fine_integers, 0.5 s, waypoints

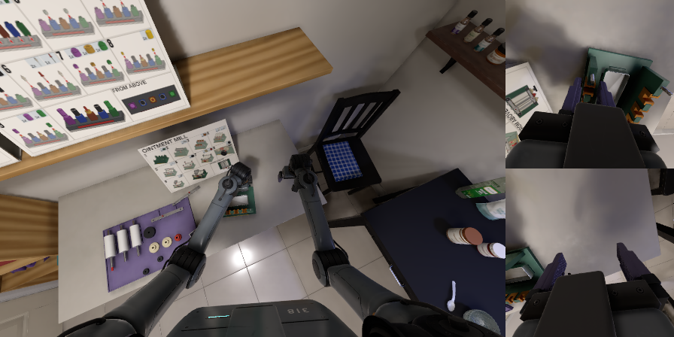R 469 -208 117, 0 0 -100, 0 -100 0, 94. L 451 31 91, 0 0 -100, -100 -5 0, 31. Base. Camera 216 -3 940, 36 -2 -93, -6 -100 0
46851,-20794,11691,-31415,-1,2,9400,45130,3060,9092,-22729,21657,-27,3128,0,0,0

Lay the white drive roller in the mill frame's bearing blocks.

46875,-20774,11695,-31416,0,0,9400,43260,8052,13500,-24137,20065,94,5228,5,-4,4
